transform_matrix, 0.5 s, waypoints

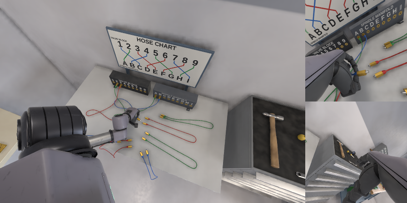R 406 -311 295, 48 -16 -86, 87 20 44, 96, tips 15 -12 123, 26 105 124, 5 106 125, -16 106 122, -40 102 103. L 241 389 51, 9 -8 -99, -67 -74 0, 0, tips 15 -34 108, 22 -54 109, 5 -45 63, -12 -42 56, -28 -39 51. Base. Head 62 62. Camera 190 57 896, 22 41 -88, 88 -47 0
right matrix: -0.107 0.872 0.478 0.406 0.966 0.205 -0.158 -0.311 -0.235 0.445 -0.864 0.295; gripper: 0.096; thumb: 0.015 -0.012 0.123; index: 0.026 0.105 0.124; middle: 0.005 0.106 0.125; ring: -0.016 0.106 0.122; little: -0.040 0.102 0.103
left matrix: 0.734 -0.673 0.090 0.241 -0.668 -0.739 -0.083 0.389 0.122 0.001 -0.993 0.051; gripper: 0.000; thumb: 0.015 -0.034 0.108; index: 0.022 -0.054 0.109; middle: 0.005 -0.045 0.063; ring: -0.012 -0.042 0.056; little: -0.028 -0.039 0.051
base: 0.000 0.000 0.000
head: 1.078 1.083

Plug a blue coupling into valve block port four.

right matrix: -0.106 0.872 0.478 0.406 0.966 0.205 -0.159 -0.311 -0.237 0.444 -0.864 0.295
left matrix: 0.735 -0.673 0.090 0.239 -0.668 -0.740 -0.083 0.401 0.122 0.001 -0.993 0.060; thumb: 0.016 -0.043 0.104; index: 0.021 -0.046 0.105; middle: 0.005 -0.044 0.063; little: -0.027 -0.039 0.052
